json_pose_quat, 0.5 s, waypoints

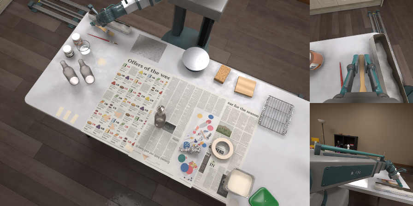R 446 -519 42, -9 -67 -73, -99 13 0, 15. Base. Camera 1267 319 1436, -33 -15 -93, -44 90 1
{"arm": {"position": [0.446, -0.519, 0.042], "rotation": [0.274, 0.614, -0.700, 0.241], "gripper": 0.015}, "base": [0.000, 0.000, 0.000]}

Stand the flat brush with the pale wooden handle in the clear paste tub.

{"arm": {"position": [0.485, -0.510, 0.153], "rotation": [0.277, 0.616, -0.695, 0.245], "gripper": 0.000}}
